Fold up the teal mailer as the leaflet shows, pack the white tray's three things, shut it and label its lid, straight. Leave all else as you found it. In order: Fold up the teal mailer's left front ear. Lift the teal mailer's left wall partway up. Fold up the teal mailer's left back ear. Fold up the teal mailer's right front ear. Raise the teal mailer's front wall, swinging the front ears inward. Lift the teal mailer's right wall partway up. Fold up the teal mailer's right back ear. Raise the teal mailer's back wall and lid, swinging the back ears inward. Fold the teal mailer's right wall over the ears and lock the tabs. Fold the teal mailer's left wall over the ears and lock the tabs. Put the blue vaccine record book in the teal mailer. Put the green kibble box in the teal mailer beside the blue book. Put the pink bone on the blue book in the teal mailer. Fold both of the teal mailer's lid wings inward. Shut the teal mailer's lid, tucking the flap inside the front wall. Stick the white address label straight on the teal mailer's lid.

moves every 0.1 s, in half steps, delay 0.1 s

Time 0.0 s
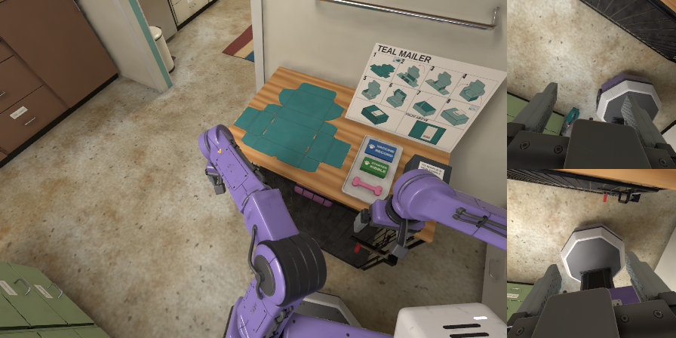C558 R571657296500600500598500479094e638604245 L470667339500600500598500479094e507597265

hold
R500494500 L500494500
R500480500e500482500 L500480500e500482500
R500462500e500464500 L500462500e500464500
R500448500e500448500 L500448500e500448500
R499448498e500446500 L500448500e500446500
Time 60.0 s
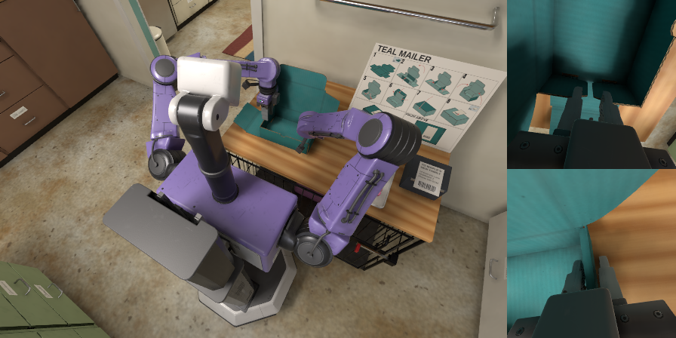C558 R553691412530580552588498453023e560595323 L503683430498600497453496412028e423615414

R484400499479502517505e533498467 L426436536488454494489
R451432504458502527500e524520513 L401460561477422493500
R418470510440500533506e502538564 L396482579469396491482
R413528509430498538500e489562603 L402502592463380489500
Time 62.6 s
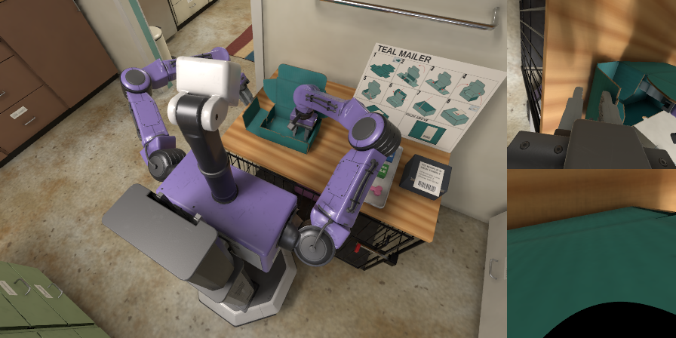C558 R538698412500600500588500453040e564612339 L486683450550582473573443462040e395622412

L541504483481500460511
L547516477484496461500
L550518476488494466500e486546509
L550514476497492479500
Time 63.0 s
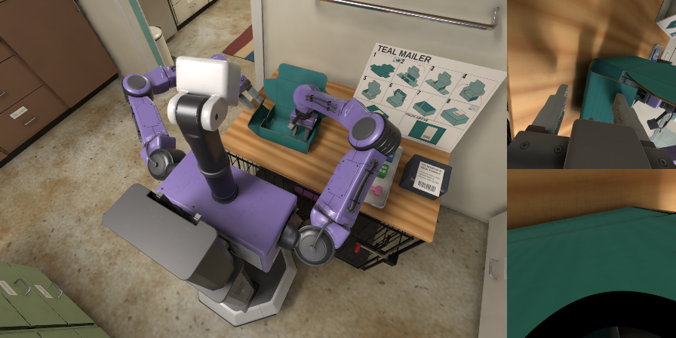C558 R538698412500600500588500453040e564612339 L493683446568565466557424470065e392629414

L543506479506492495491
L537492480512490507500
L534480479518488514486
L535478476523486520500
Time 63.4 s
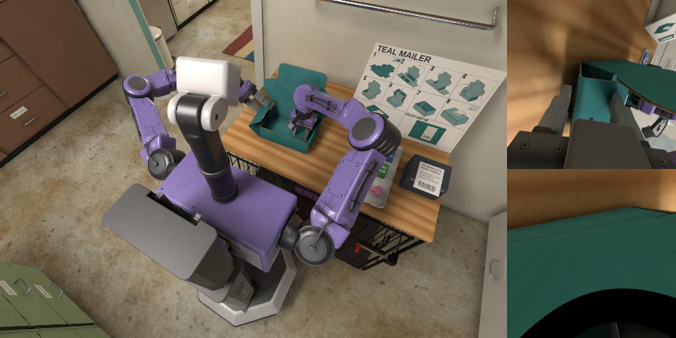C558 R538698412500600500588500453040e564612339 L500683442572563472556423470047e392631414

L538482473527486525500
L542494471532486529500
L540502472531490532500
L527506483522492523500
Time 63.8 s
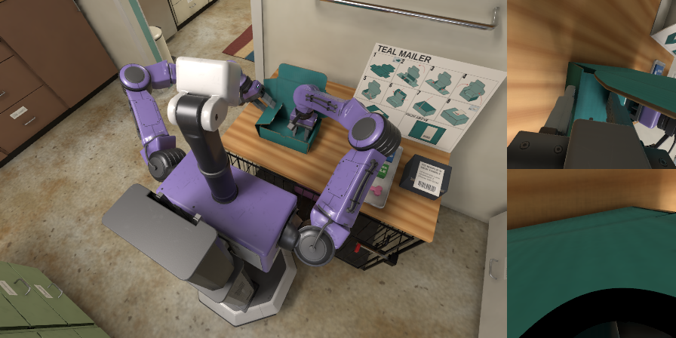C558 R538698412500600500588500453040e564612339 L507680438564576490569437464047e397618411

L514504493511496513500
hold
hold
hold
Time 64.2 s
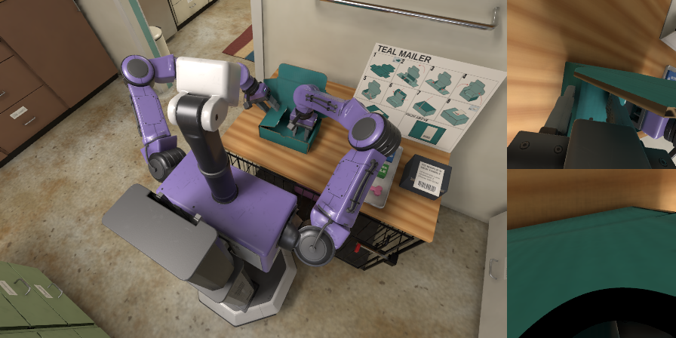C558 R538698412500600500588500453040e564612339 L509681436558581497574446461047e404609408

L502514499507500514500
L502522499514500529497e553460486
L500528500522500541500
L496528502527498542494
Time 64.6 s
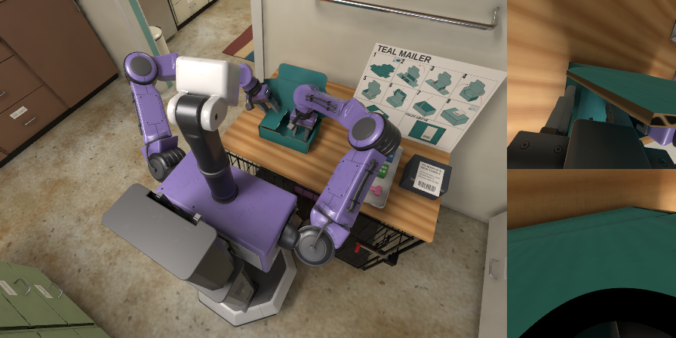C558 R538698412500600500588500453040e564612339 L510683435550587501579455459044e408606407

L494526505531498541500
L494522505534496535496
L495524504542496527500
L495532504549496519497
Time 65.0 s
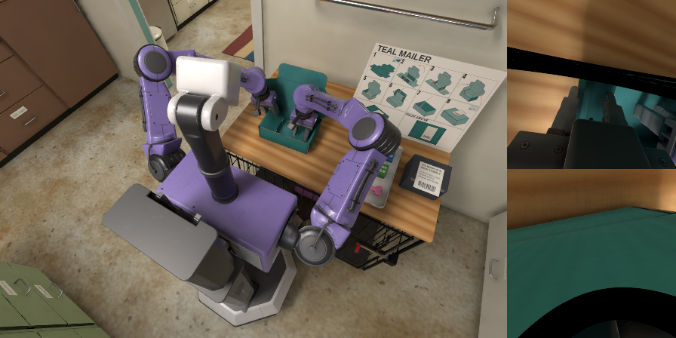C558 R538698412500600500588500453040e564612339 L509687436529594520587483454036e423596399

L499534503550498511500
L500530500545498505500e620470380
L500520500529500501500e572488428
Le512502492
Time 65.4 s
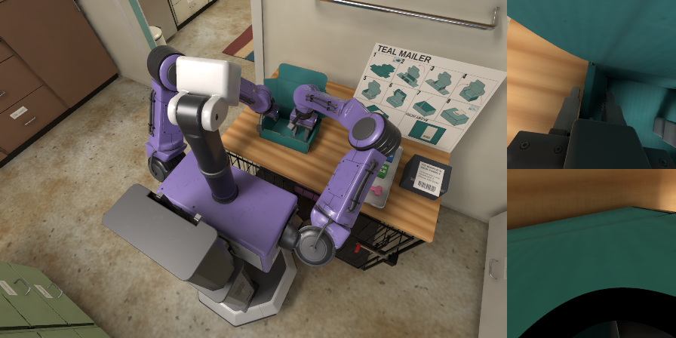C558 R538698412500600500588500453040e564612339 L509692436523586547589502454034e443587380

R500514500 L499506503503500501497e463510549
Le444518573
Le438526583
Le436536584
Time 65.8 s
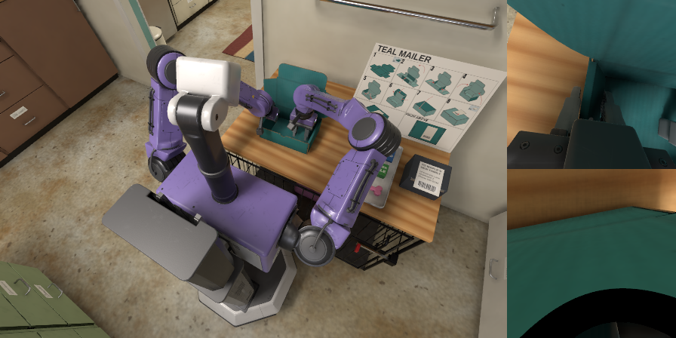C558 R538698412500600500588500453040e564612339 L508692436522584549588504454032e441588383

L501504502502500499500e439544580
L497506504512502501500e470530548
L492510506522502505490
L490512507520500506490
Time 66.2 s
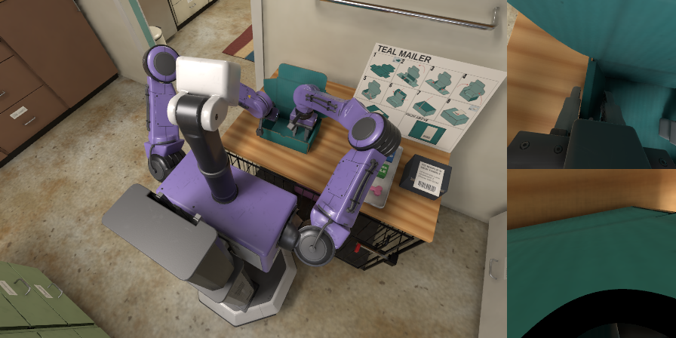C558 R538698412500600500588500453040e564612339 L508692436523582552588505453032e431594396

L488512508512500506490
L492514506503498505490
L492514506501498506490
L495514504496498497490
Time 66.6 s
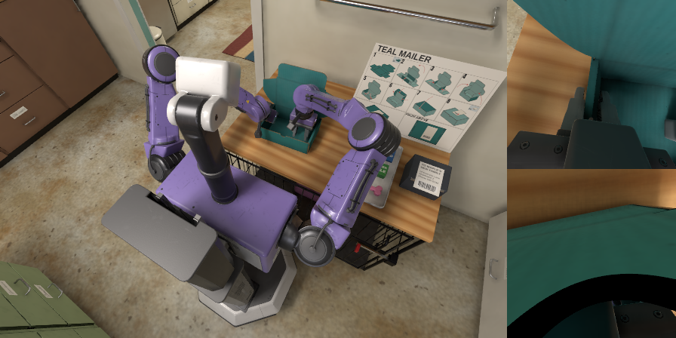C558 R538698412500600500588500453040e564612339 L507692437524578557588507453021e432593395

L497512504491498486490
L501512502491498486492
L499512503495498494493
R502514499 L501512502497500499493
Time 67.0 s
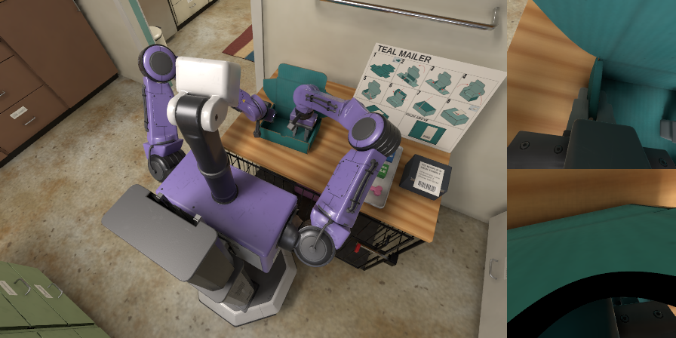C558 R538698412500600500588500453040e564612339 L507692437529578555589499453013e429594396

R500514500 L499512503497500499494
L501512502497500499494
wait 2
L499518503500502504508
L499524503502502508500
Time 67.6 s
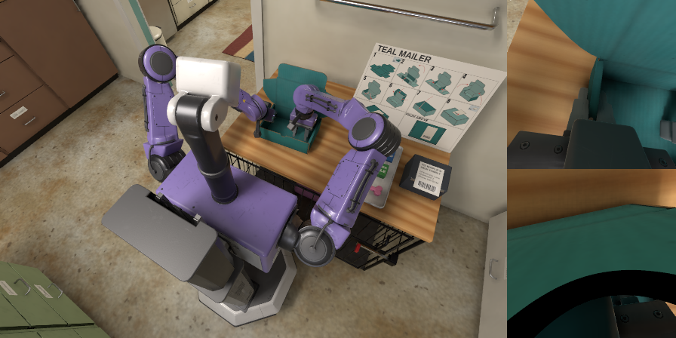C558 R538698412500600500588500453040e564612339 L507692437529578555589499454013e429594396

L499530503
L500532504500500504508
L499532503
L500532504
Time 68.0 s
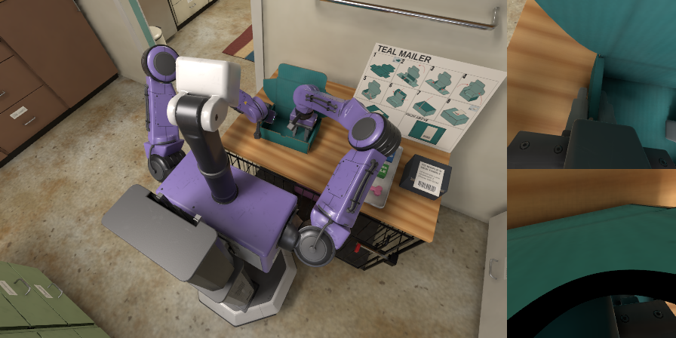C558 R538698412500600500588500453040e564612339 L507694437527579555588502453015e431594396

L500532504
L501534506504500500500
R502514499
L502530508506500499510
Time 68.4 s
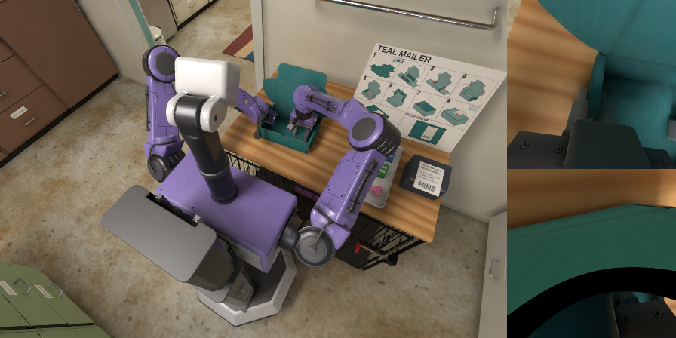C558 R538698412500600501588500453040e564612339 L507695436526581553588502453014e432594396

L502530508508500498506
Le513514514
hold
L502528508509500500500
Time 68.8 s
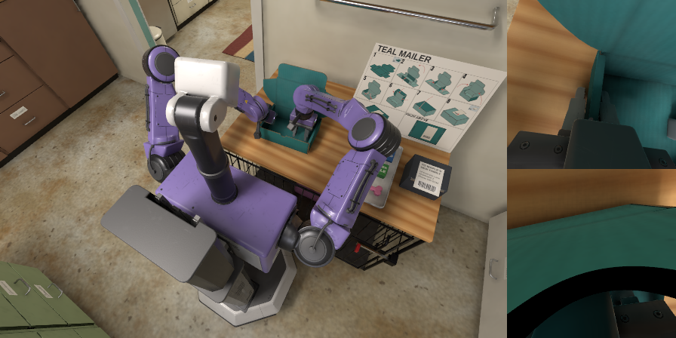C558 R538698412500600501588500453040e564612339 L507696436527581552588501453020e431595397

hold
hold
hold
R502462499 L500510509
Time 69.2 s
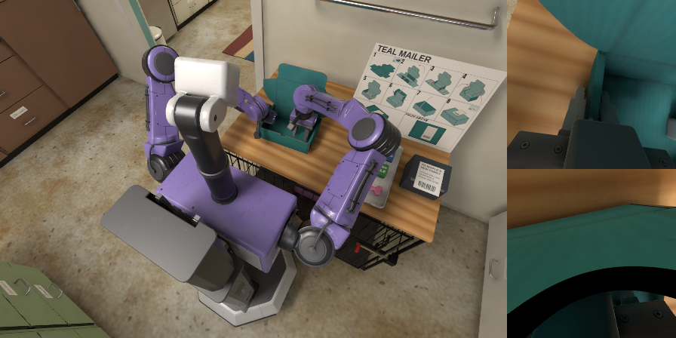C558 R538698412500600501588500453040e564612339 L507696436527582551588501453020e431595397

R502410499e496466473 L500488509
R509362500e496452460 L500454509
R518356491500498500503e502456457 L502418508508498498500
R553386472500482500500e528468447 L504398500492496502500e449482482
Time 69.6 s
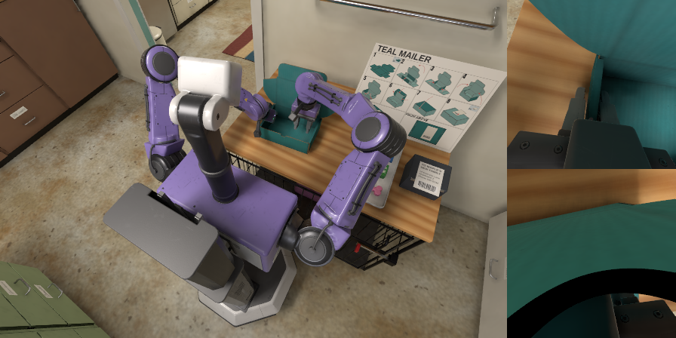C558 R539683412500600500588500453040e564608335 L507692437526581553588503453020e430594396

R588426451500462500515e559486434 L499398494477500507506e436498502
R619470438498440501500e585510423 L471406500476528514500e391526523
R632496432498424501514e595530421 L436408511485562516504e345556533
R634508433499416498500e593548422 L408410520494586514500e324584531
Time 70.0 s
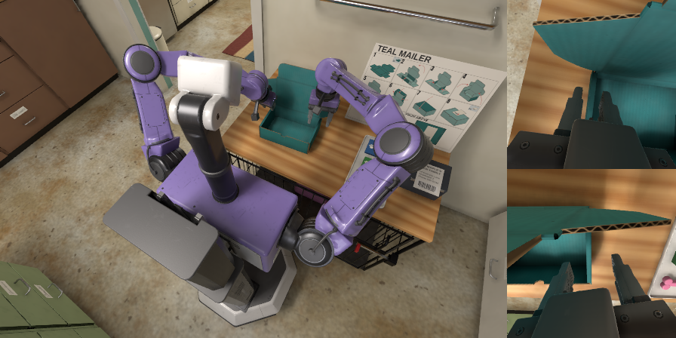C558 R554670403499600501597501476069e572604324 L504674437525587543584502446030e418593395

R635514439499412498514e584556426 L407408529497592512504e350592525
R641524452499412498500e572564438 L446412544497594512500
R647536465499412498500e561568455 L495414563498594514504
R649546477499412498500e550570469 L549428574496594515500
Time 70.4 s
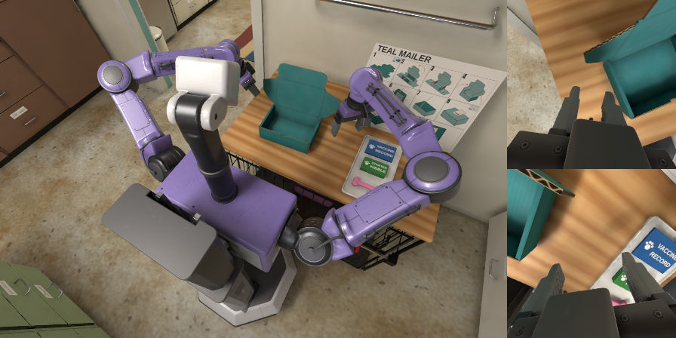C558 R578672393500600501596500529084e587613311 L491657443537590524543506410038e392608401

R648550484499412498500e539568484 L579446571498588514500
R645550488499412498500e530566492 L569470547497562508500
R637546490499418498500 L537488522
R596532492499442498500 L509496505500508500500
